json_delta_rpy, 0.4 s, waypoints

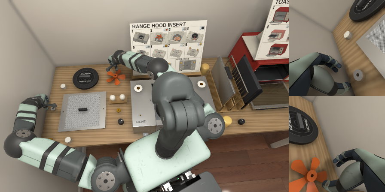R 680 -12 111, 0 -1 -100, 99 14 0, 46, tips 13 10 104, 20 68 106, 5 69 105, -8 34 56. L 616 437 68, 1 12 -99, -99 10 1, 37, tips 13 -14 105, 20 -64 106, 5 -64 105, -9 -33 56. Base. Camera -23 123 975, 43 -22 -87, -43 -90 1

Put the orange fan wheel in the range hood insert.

{"right": {"position": {"x": 0.8, "y": 0.9, "z": -24.3}, "rotation": {"roll": 0.5, "pitch": -0.2, "yaw": 0.3}, "grip": 0.58, "thumb": {"thumb_x": 0.1, "thumb_y": 0.2, "thumb_z": -0.1}, "index": {"index_x": 0.0, "index_y": 0.2, "index_z": 0.0}, "middle": {"middle_x": 0.0, "middle_y": 0.2, "middle_z": 0.0}, "ring": {"ring_x": 0.0, "ring_y": 0.0, "ring_z": 0.1}}, "left": {"position": {"x": -0.1, "y": 0.1, "z": 0.2}, "thumb": {"thumb_x": 0.0, "thumb_y": 0.4, "thumb_z": -0.4}, "index": {"index_x": 0.0, "index_y": 0.2, "index_z": 0.0}, "middle": {"middle_x": 0.1, "middle_y": -0.8, "middle_z": 0.0}, "ring": {"ring_x": 0.0, "ring_y": -0.2, "ring_z": 0.2}}}
